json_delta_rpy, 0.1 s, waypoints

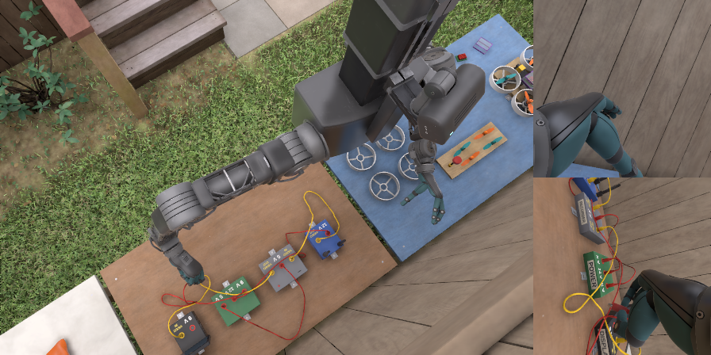R 161 -703 118, 49 -42 -76, 79 59 18, 0, tips 18 36 106, 19 57 108, 7 45 62, -10 43 56. L 351 98 191, 44 -80 -40, -89 -32 -34, 96, tips 15 12 123, 21 -106 124, 4 -106 125, -13 -107 122. Base. Camera 333 -471 1530, -25 13 -96, 50 87 -2

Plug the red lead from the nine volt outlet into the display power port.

{"right": {"position": {"x": 82.2, "y": -68.4, "z": -7.2}, "rotation": {"roll": -20.4, "pitch": -6.5, "yaw": 0.3}, "thumb": {"thumb_x": 1.9, "thumb_y": 21.0, "thumb_z": -13.0}, "index": {"index_x": 5.0, "index_y": -20.0, "index_z": -15.0}, "middle": {"middle_x": 0.0, "middle_y": 0.0, "middle_z": 0.5}, "ring": {"ring_x": 0.0, "ring_y": -0.3, "ring_z": -0.7}}, "left": {"position": {"x": 0.1, "y": 0.1, "z": -0.3}}, "base": {"forward": 0.1, "left": 0.0, "turn_left": 0.0}}
